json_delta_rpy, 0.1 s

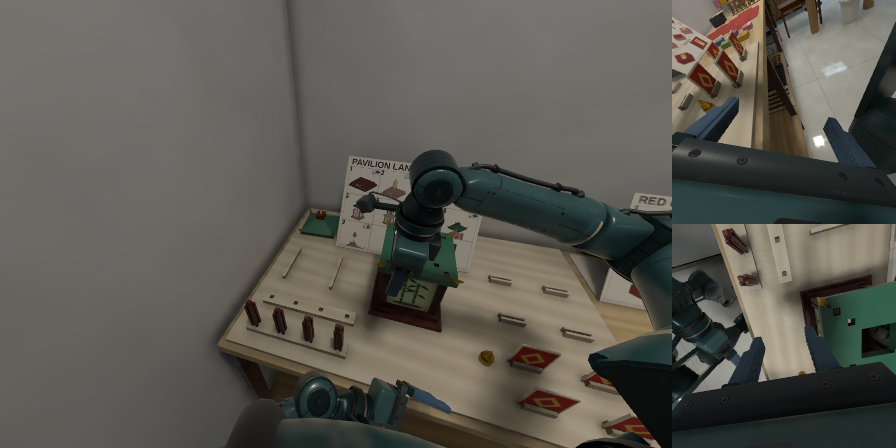R 374 -206 230, 6 9 -99, 86 -52 1, 52. L 162 -195 58, -44 -81 -39, -60 58 -55, 110. Base. Camera 112 -22 590, 76 -20 -62, -26 -97 0

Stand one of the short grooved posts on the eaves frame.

{"right": {"position": {"x": -1.4, "y": 20.2, "z": -10.9}, "rotation": {"roll": 1.5, "pitch": -0.7, "yaw": -0.1}, "grip": 0.43}}
